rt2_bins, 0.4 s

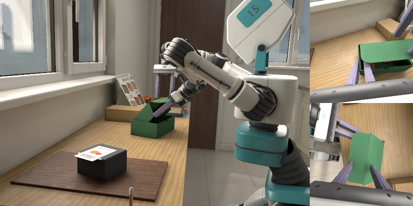R 543 -90 974, -6 21 -98, 100 2 -5, 66. L 514 42 905, 75 1 -66, 4 -100 3, 16. Base. Camera -40 1168 1163, 45 -88 -16, -89 -46 3

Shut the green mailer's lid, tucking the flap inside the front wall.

0 127 128 127 128 128 128 124 122 163 129 134 138 107 143 128 128 128
